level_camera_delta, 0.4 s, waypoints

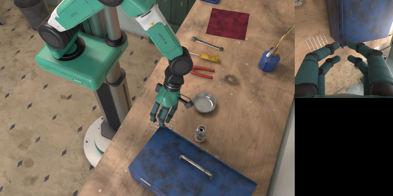R 0 908 471, -25 91 -34, -53 -42 -73, 16, tips 18 -16 147, 18 16 146, -18 16 147, -18 -16 146. Camera 1941, -5 85 53, 100 6 0

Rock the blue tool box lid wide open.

R497506500500500500495t500505500i500496500m500495500r500504500
